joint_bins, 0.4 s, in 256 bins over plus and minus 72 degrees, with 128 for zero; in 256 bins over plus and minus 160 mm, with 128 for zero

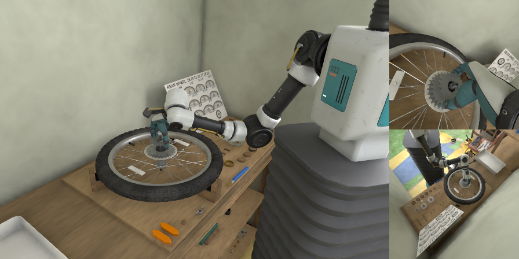R joints 13 16 97 -19 -97 63, 440 -421 949, -2 -1 -100, 33 -94 0, 83, tips 15 -1 125, 24 96 126, 6 97 125, -10 42 58, -21 41 52. Torso joints 444. Base. Camera 561 524 1477, -24 -86 -45, -97 24 4

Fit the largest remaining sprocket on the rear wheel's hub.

128 127 126 127 130 128 180 128 128 128 128 128 128 128 128 128 128 128 128 128 128 128 128 128 128 128
